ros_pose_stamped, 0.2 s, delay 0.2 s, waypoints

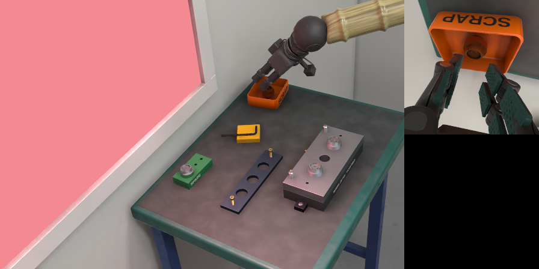R 1013 -159 874, 64 5 -76, -8 100 -1, 36. Camera 120 808 1746, 61 -48 -62, -69 -71 -13
pose: {position: {x: 1.0127, y: -0.1585, z: 0.8743}, orientation: {x: -0.039, y: 0.939, z: 0.010, w: 0.343}}
gripper: {position: 0.0357}

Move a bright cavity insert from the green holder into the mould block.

pose: {position: {x: 1.0027, y: -0.1194, z: 0.8879}, orientation: {x: -0.071, y: 0.939, z: 0.024, w: 0.337}}
gripper: {position: 0.0367}
